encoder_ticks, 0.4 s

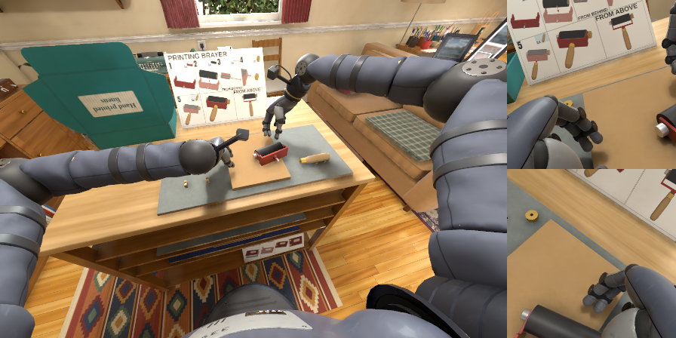R joints 109 32 -117 71 125 -63 18, 600 -150 99, -47 20 -86, 86 33 -39, 43, tips 15 18 124, 24 76 125, 6 76 125, -10 41 66, -21 39 59. L joints 83 31 -89 120 35 -82 112, 521 8 68, 20 -34 -92, -97 -22 -13, 22, tips 15 -28 124, 24 -66 125, 7 -65 125, -10 -40 66, -21 -39 60. Torso joints 617. Head -8 49. Camera 117 -13 468, 66 -9 -75, -14 -99 0
3286,2416,720,2853,3473,1334,2247,43,15,18,124,24,76,125,6,76,125,-10,41,66,-21,39,59,2993,2395,1034,3411,2451,1114,3318,22,15,-28,124,24,-66,125,7,-65,125,-10,-40,66,-21,-39,60,617,1954,2602

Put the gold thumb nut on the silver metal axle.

3286,2415,721,2855,3472,1335,2250,43,14,18,124,24,75,125,6,76,125,-10,41,65,-21,39,59,2993,2398,1035,3411,2452,1115,3317,22,15,-28,124,24,-66,125,7,-65,125,-10,-40,65,-21,-39,60,617,1954,2602
